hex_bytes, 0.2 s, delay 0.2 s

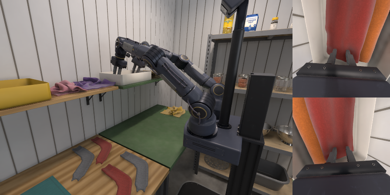R -93 111 1162, -36 90 25, -74 -44 52, 30. L -211 113 993, -27 94 20, 77 34 -54, 30. Base. Camera 585, 0 27 96, 100 -1 0

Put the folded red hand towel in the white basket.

7FF8137B483A80C806BB27F87F37C37E68067FFBA1800800800
